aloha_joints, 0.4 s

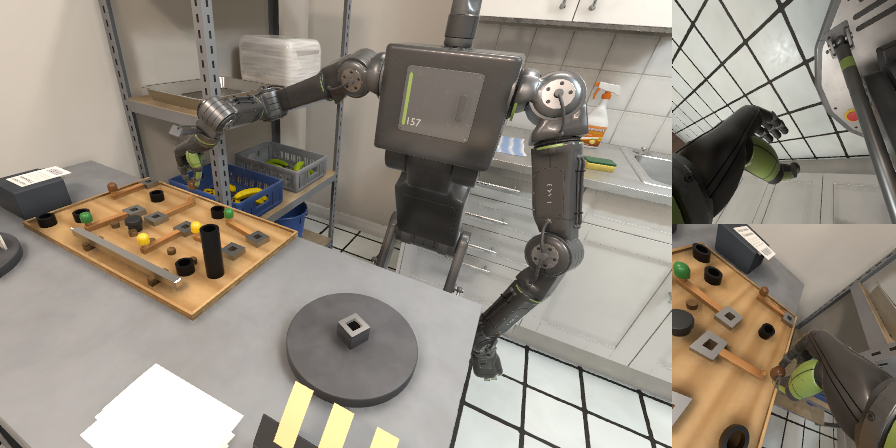R joints -14 66 13 114 30 -108 101, 323 -559 929, 0 -3 -100, -5 -100 3, 6, tips 15 32 124, 16 60 125, 7 45 63, -10 43 56, -22 42 51. L joints 22 21 -119 43 68 -42 68, 43 282 462, -87 5 -50, -47 -40 79, 50, tips 15 -14 125, 21 -79 126, 4 -80 125, -12 -80 122, -28 -82 109. Torso joints 457. Base. Camera 904 159 1327, -77 -37 -51, -47 88 7
[0.379, 0.368, -2.071, 0.755, 1.185, -0.742, 1.185, 0.52, 0.015, -0.014, 0.125, 0.021, -0.079, 0.126, 0.004, -0.080, 0.125, -0.012, -0.080, 0.122, -0.028, -0.082, 0.109, -0.240, 1.154, 0.233, 1.982, 0.520, -1.888, 1.754, 0.06, 0.015, 0.032, 0.124, 0.016, 0.060, 0.125, 0.007, 0.045, 0.063, -0.010, 0.043, 0.056, -0.022, 0.042, 0.051, 0.457, 0.000, 0.000, 0.000]

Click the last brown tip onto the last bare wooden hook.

[0.380, 0.368, -2.071, 0.755, 1.185, -0.742, 1.185, 0.52, 0.015, -0.014, 0.124, 0.021, -0.079, 0.126, 0.004, -0.079, 0.125, -0.012, -0.079, 0.122, -0.028, -0.082, 0.109, -0.191, 1.153, 0.174, 1.957, 0.512, -1.877, 1.762, 0.00, 0.020, 0.067, 0.107, 0.022, 0.028, 0.107, 0.007, 0.045, 0.063, -0.010, 0.042, 0.056, -0.022, 0.042, 0.051, 0.457, 0.000, 0.000, 0.000]
